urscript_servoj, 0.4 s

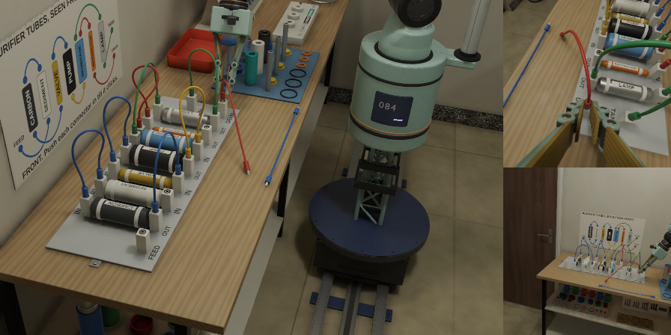R joints 70 35 131 78 29 -150, 393 -518 103, 49 5 -87, 11 -99 0, 13. Torso joints 155. Base. Camera 2062 -25 1075, -79 -18 -59, -26 96 5
servoj([1.2170, 0.6082, 2.2788, 1.3636, 0.5083, -2.6255])
rq_move(236)
set_torso([0.155])
set_base([0.000, 0.000, 0.0000])

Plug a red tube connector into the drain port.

servoj([1.2171, 0.6349, 2.2816, 1.4167, 0.5028, -2.6851])
rq_move(255)
